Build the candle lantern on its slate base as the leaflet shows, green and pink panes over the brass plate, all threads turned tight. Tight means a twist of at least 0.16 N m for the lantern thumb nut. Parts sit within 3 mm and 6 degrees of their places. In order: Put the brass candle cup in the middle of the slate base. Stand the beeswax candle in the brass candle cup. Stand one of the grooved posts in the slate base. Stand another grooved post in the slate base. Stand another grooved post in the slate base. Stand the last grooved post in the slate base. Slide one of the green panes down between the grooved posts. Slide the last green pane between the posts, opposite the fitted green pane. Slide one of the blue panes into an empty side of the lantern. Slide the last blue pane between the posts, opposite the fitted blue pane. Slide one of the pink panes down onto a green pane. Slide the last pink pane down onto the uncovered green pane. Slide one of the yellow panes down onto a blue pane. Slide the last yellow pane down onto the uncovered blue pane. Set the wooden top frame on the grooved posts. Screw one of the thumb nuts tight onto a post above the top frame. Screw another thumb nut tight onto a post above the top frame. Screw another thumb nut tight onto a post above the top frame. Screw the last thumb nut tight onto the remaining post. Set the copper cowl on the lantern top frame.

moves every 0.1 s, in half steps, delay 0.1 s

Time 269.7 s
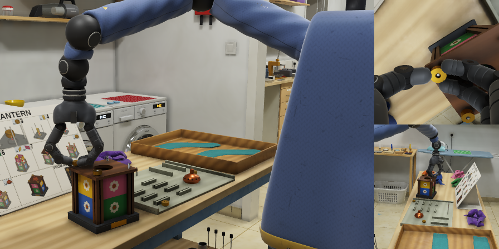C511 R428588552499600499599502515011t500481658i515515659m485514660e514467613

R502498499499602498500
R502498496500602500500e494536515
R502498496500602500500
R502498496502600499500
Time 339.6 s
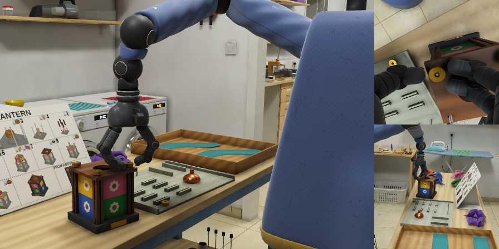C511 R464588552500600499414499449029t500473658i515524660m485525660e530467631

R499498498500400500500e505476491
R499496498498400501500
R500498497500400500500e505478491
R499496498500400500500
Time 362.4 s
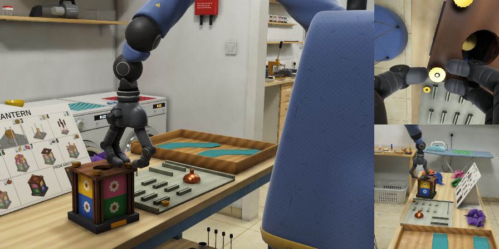C511 R464588551500600499416500555022t500477659i515522660m485521660e535425593

Ri500495500m500495500
R500498497500502500500t500503500i500495500m500495500
R500498497500504500500t500498500i500495500m500495500
R500498497500508500500i500499500m500495500
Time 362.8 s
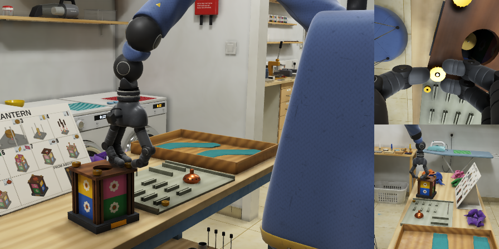C511 R464588551500600499417500556014t500480659i515516660m485516660e535425594

R500498497500518500500t500504497i500497498m500497498
R502500496500532500500t500510495i500494496m500494496e496508508
R501500494500552500500t500514493i500490494m500491494
R501498494502570499500t500508496i500493496m500493496
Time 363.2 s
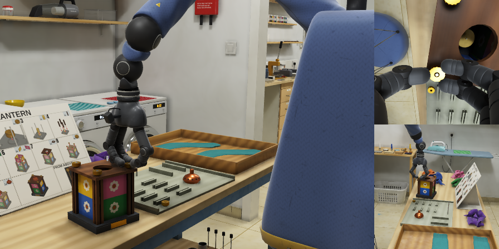C511 R464588551500600499425501566011t500480658i515515660m485514660e535426595

R499498496502588499500i500492496
R499498496502598499500t500509496i500491495m500491495e493528536
R499498496500604500500t500510495i500490495m500490494
R497498497500604500500e495530535
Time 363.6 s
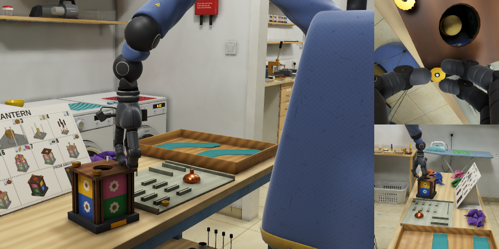C511 R464588551500600499475501597011t500481657i515515660m485514660e535430601

R497498497502604499500t500511495i500488494m500488494
R497498497502604499500
R497498497500604500500e495532535
R499500498500604500500
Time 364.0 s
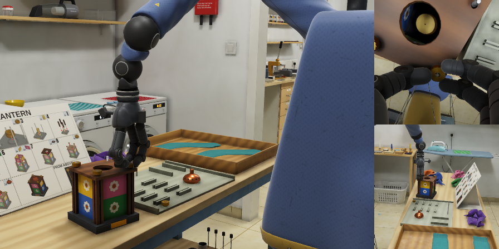C511 R463588551500600499548501588010t500482658i515515660m485514661e534436608

R499500498502604499500
R497500500502604499500e493532529
R497498500500604500500
R497498500500606500500e497532528
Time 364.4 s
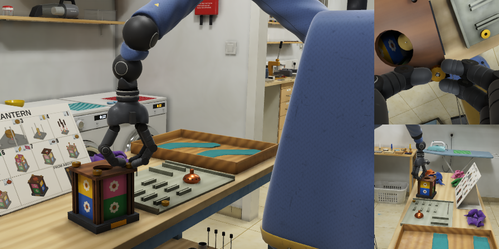C511 R463588551500600499595500531010t500482658i515515661m485514661e533442614

R497500500500606500500
R499500498502604499500e494532525
R499498498502604499500
R499500498502600499500e495530522
